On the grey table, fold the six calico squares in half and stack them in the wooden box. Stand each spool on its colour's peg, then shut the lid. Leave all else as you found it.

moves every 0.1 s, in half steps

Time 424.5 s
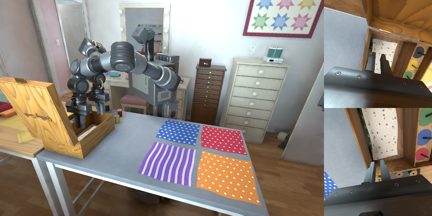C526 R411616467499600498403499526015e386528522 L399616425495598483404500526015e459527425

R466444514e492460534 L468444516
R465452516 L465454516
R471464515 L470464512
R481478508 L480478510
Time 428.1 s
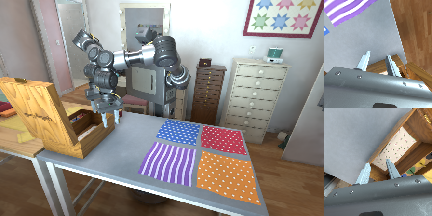C526 R420605447500600500420500440045e389518500 L447605412500600500420500440045e507522423

R503498501 L503500501 B500500578
B500500580
B500500579
B500500577
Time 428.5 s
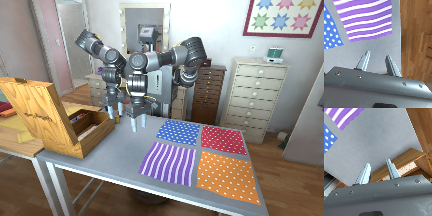C526 R447605434500600500437500422045e404518478 L481605406500600500437500423045e537522431

B500500576
B500500572
B500500565
B500500560
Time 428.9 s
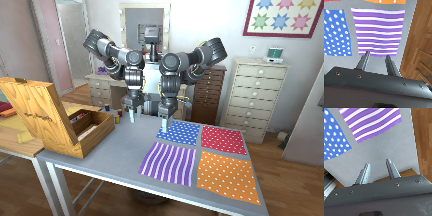C526 R473605427500600500455500410045e422518461 L513605408500600500455500411045e562522444

R498500500 B500500552
L498500500 B500500543
L496500500 B500500534
R496500500 B500500526
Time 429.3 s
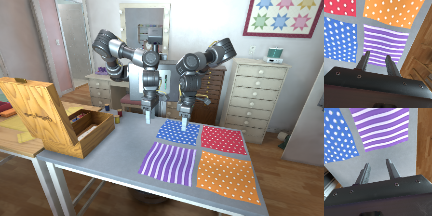C526 R490605426500600500468500405045e435518452 L532605412500600500468500405045e576522455

B500500516
R496500500 L496498498
hold
hold
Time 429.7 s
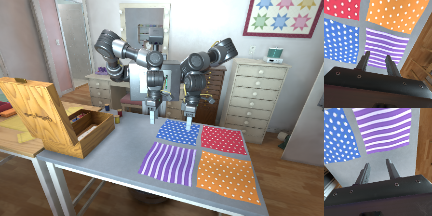C526 R493605426500600500471500404045e437518451 L535605413500600500471500404045e578522457

hold
hold
R502502498 L502502498
R499514488 L500514490
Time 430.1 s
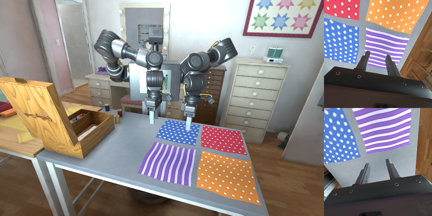C526 R493605426500600500471500404045e437518451 L535605413500600500471500404045e578522457

R499532476 L499532478
R498556462 L498556462
R498574454500498500500 L498576452500498500500
R498584452 L500586454
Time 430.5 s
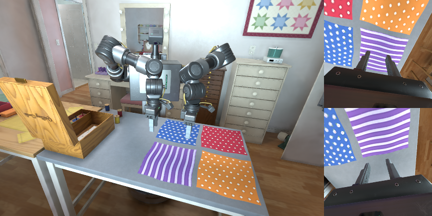C526 R493615419500600500471500404045e439525447 L535615407500600500471500404045e574529452

R500588460 L500588462
R499590472e517558477 L499590472
R499592482 L501592482
R500594490 L500594490
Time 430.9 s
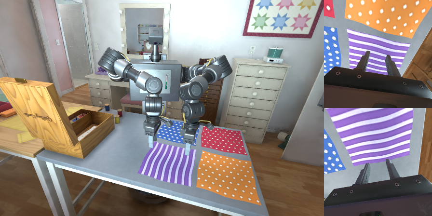C526 R493633413500600501472500404045e443538442 L535633400500600501471501404045e571542446

R502594496 L500592496e493554484
R500578500 L500578500e495546488
R498556502 L500556502
R498530502 L500530502
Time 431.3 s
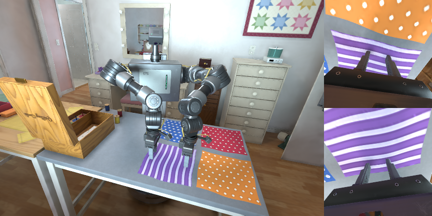C526 R493649412500600500472500404045e445549438 L535649400500600500471500404045e570552444

hold
L500500500
R500498500
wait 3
R500502500 L500502500
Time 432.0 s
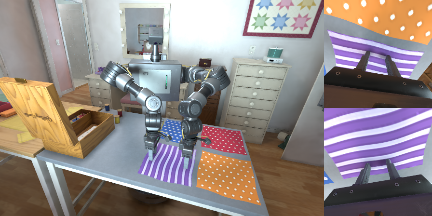C526 R493650412500600500472500404045e445550438 L535650400500600500471500404045e570553443

R500504500 L500504500
R500506500 L500506500
R500506500 L500508500
R500508500 L500508500
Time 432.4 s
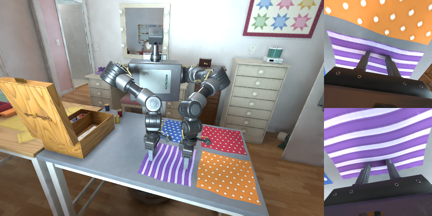C526 R493651412500600500472500404045e445551438 L535651400500600500471500404045e570553443

hold
R500506500
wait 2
R500506500500500500493 L500508500500500500493
L500506500
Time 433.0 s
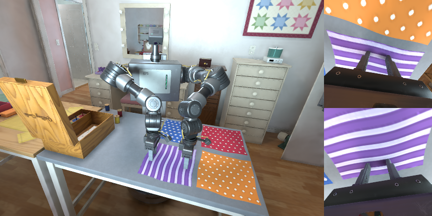C526 R493651412500600500472500404045e445551438 L535651400500600500471500404045e570553443

R500508500500500500493
L500506500500500500493
R500506500500500500493
L500508500500500500493
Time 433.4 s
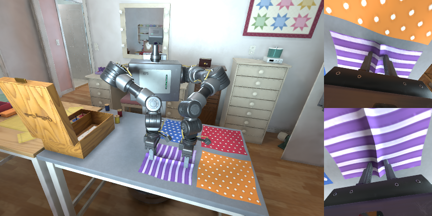C526 R493651412500600500472500404032e445551438 L535651400500600500471500404032e570553443

R500506498500500500493
L500508498500500500493
R498506498500500500493 L500506498
L500506498500500500493
